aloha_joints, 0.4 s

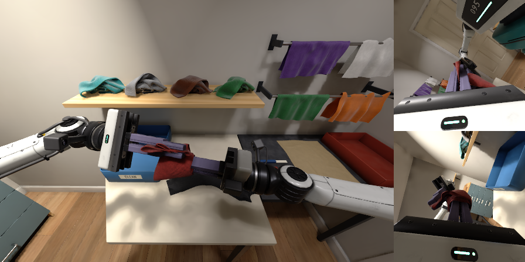R joints 60 55 -80 133 162 0 165, 369 52 316, 24 97 0, 18 -4 -98, 4. L joints 66 62 -69 115 -14 54 -134, 347 37 378, -24 -97 0, -63 16 -76, 5. Torso joints 394. Base. Head 0 38. Camera 157 0 576, 79 0 -61, 0 -100 0
[1.154, 1.077, -1.200, 1.999, -0.238, 0.937, -2.331, 0.04, 1.042, 0.967, -1.403, 2.318, 2.820, -0.006, 2.877, 0.03, 0.394, 0.000, 0.000, 0.000, -0.002, 0.659]

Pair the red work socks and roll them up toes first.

[1.075, 1.097, -1.140, 2.035, -0.268, 0.934, -2.545, 0.04, 1.036, 0.967, -1.402, 2.325, 2.744, 0.009, 2.803, 0.03, 0.394, 0.000, 0.000, 0.000, -0.003, 0.659]
